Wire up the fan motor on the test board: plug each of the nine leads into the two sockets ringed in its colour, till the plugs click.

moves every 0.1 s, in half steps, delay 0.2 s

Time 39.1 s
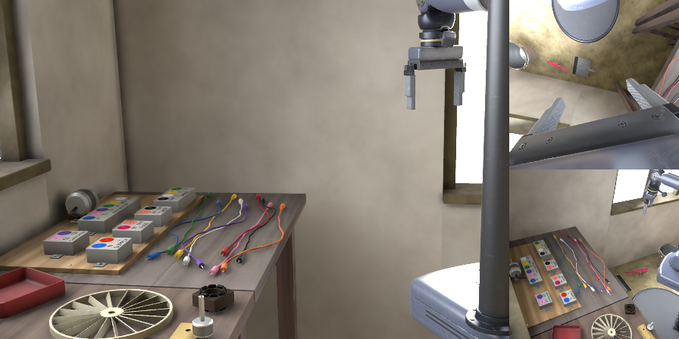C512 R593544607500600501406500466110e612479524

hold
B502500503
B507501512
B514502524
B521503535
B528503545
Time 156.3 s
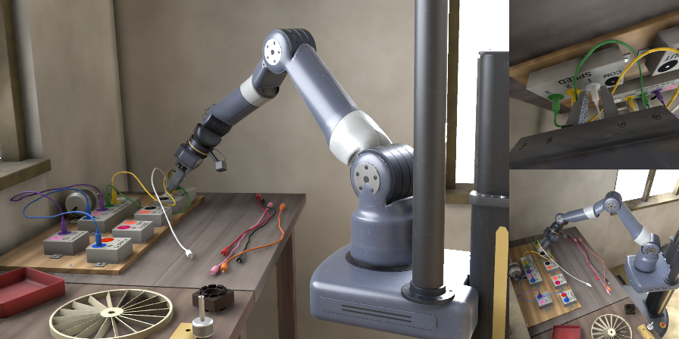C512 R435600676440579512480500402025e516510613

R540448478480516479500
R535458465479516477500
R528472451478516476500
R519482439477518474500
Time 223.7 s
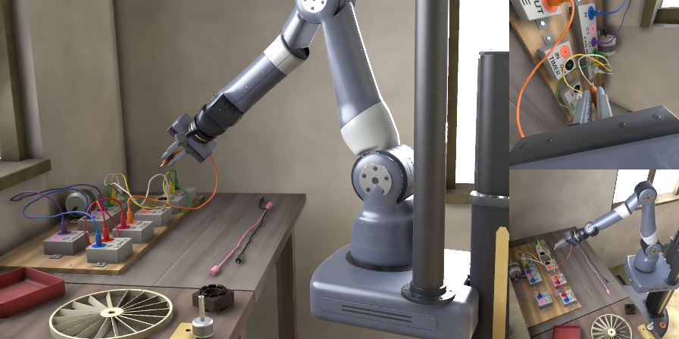C512 R438574639433557547432427492011e532485577

R477504492509468488500
R477506492517470489500
R478506489518470488500
R479508491518472488500
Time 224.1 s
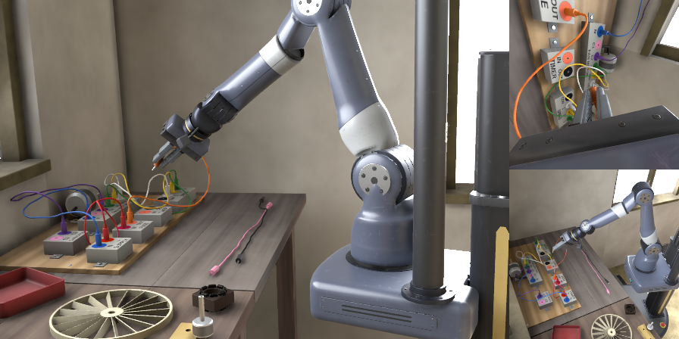C512 R433575637428561535430435469011e530486579

R480514493520472487500
R481516494520472487500
R485520494517472486500
R489520497517472486500
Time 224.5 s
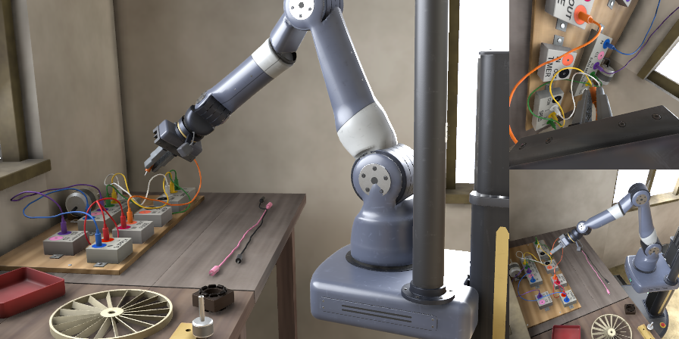C512 R428578635428563528434449445011e527488581

R493524499517472486500
R495524498517474486500
R497526499517474486500
R497526499517472486500
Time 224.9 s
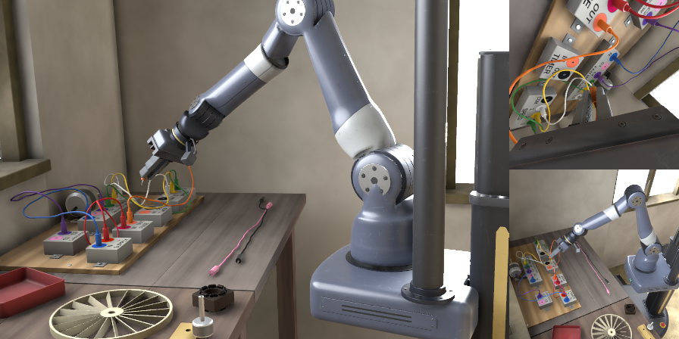C512 R425584634430568521444467424011e522491585

R498526501517472486500
R499526503517472486500
R499526503516472487500
R501526502516474487500
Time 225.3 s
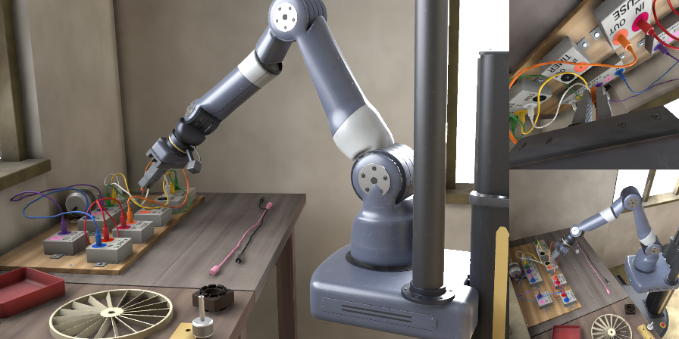C512 R424589634433572517458481411011e519493587

R501526502516472487500
R501524502514474488500
R501514502510484493500
hold
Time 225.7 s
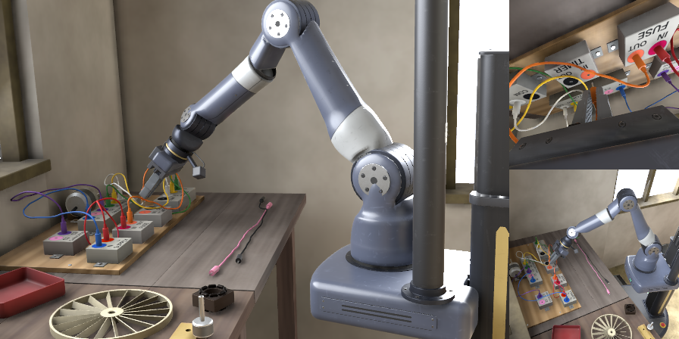C512 R424595634438577512477496403011e516496590

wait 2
R502498499
hold
R502502499
R501504502
R501510502501500497500
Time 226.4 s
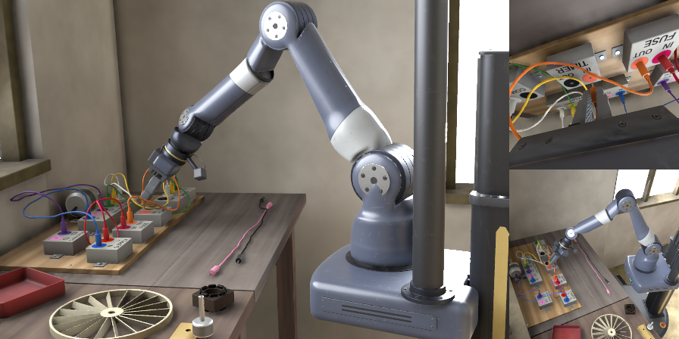C512 R424596635439578512481499402011e514497591

R501514502
R502520499501500497500
R502522499
R502526499501500497500
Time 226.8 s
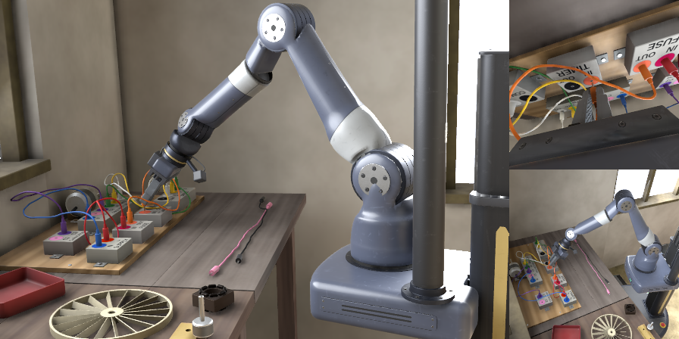C512 R424599635440579512481500402011e513498592

R502528499500500496500
R502530499
R502528499
R502530499497500495500
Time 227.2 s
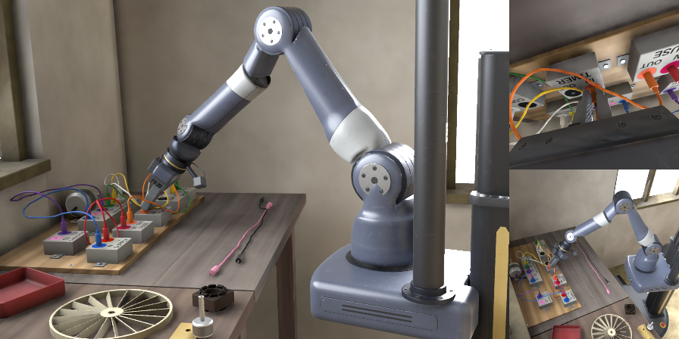C512 R424602635441579513481501402011e511500593

R502528499
R502516499498500496500
R502504499499500498500
R502498499
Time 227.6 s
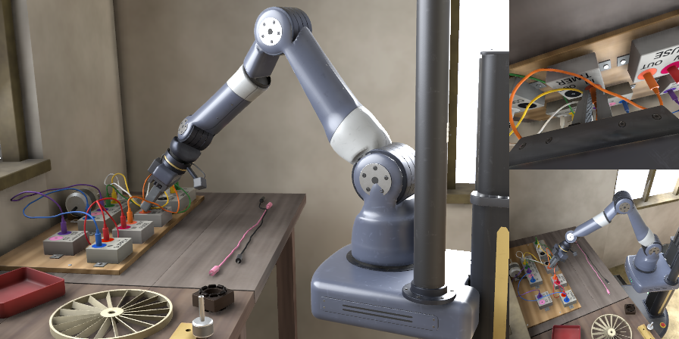C512 R424602635440579513481501402011e511500593

R502494499
R502496499
R502498499
hold
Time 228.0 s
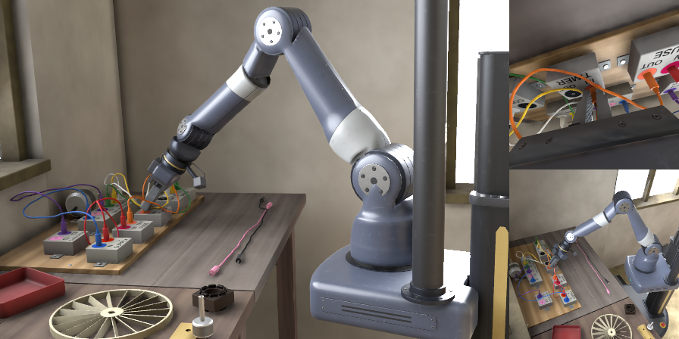C512 R424602635441580512481501402011e512500592

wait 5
R504498498500500500513
hold
hold
hold
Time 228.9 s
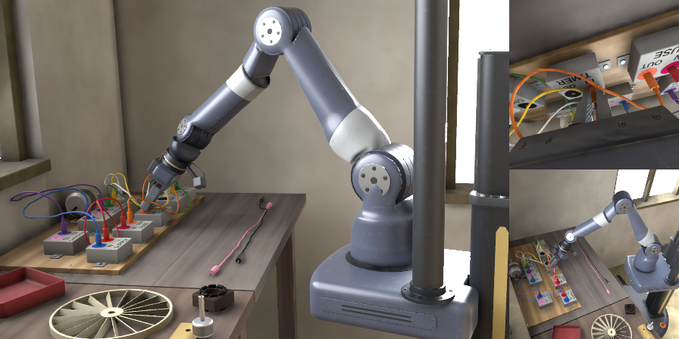C512 R424602635441580513481501402013e512500592

R504494500
R510486497
R520474496502496499500
R531460494503494494500
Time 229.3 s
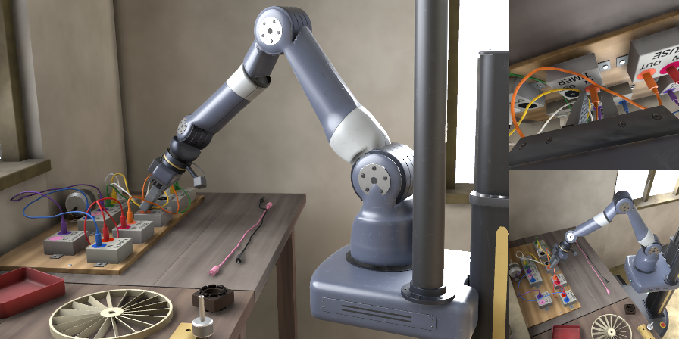C512 R424602635441580512481501402024e512499592

R537452493508490486500
R540450494512484480500
R540454499514480476500
R544460506518478474500
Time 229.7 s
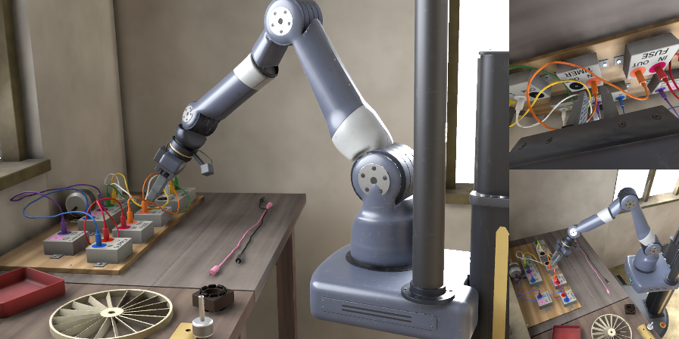C512 R431593633446583513487507401024e520493587

R546468514518478474500
R548478522517478473500
R550488530517478473500
R550496534517478473500
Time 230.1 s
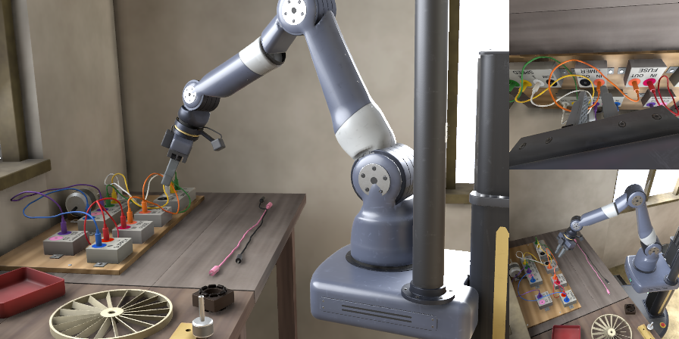C512 R439586634458589515504519402024e524490584

R549500535517478473500
R549502535517478473500
R547504536516478475500
R548506538518478474500
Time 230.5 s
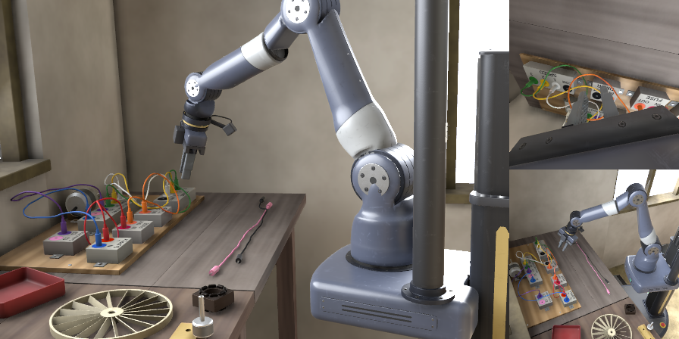C512 R450584642474594522525528407024e526489585

R548506538517478473500
R545506537517478473500
R543508538518478474500
R545508537518478474500
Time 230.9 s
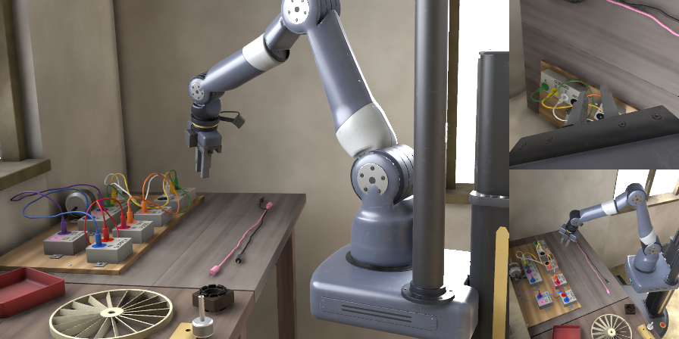C512 R460586650489594531546533418024e526490586

R545508537517478473500
R543510538517478473500
R543512538518478474500
R545512537518478474500
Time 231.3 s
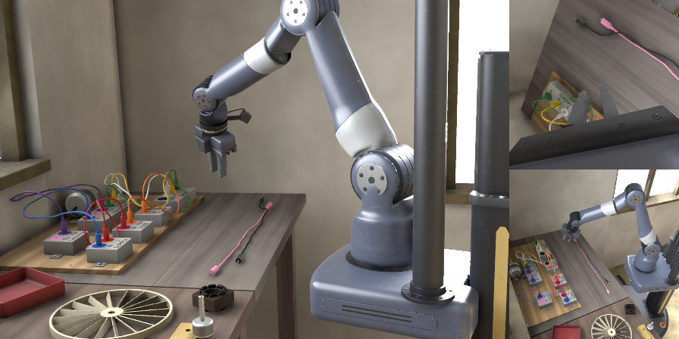C512 R470588658501591542566531432024e525491588

R544512535518478474500
R541514534516478475500
R541516534517478473500
R541520534517480473500
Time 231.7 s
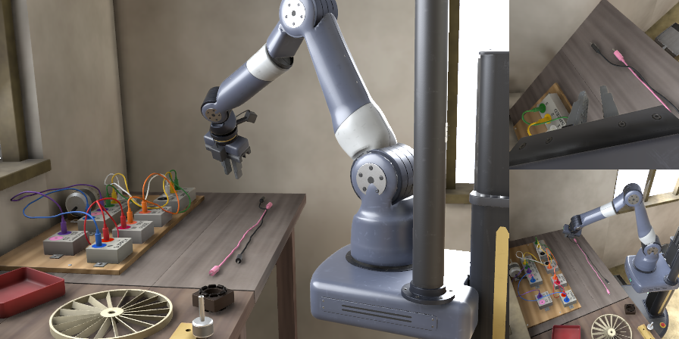C512 R479591667510583555582525448024e525492590

R539526534518478474500
R534530529518478474500
R529534525517480477500
R526536522515484481500
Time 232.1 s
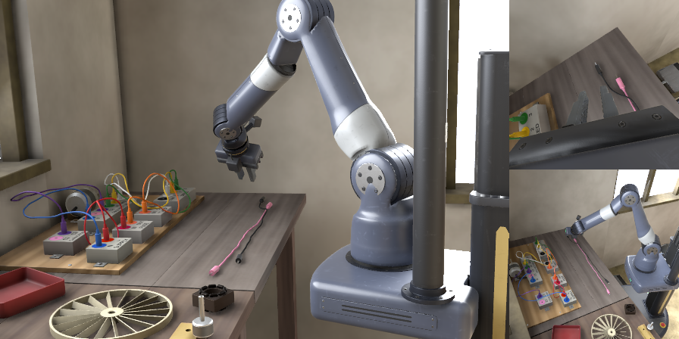C512 R488595675516572567593512465024e523494594

R520532516508488486500
R512524509505494493500
R506512503
hold
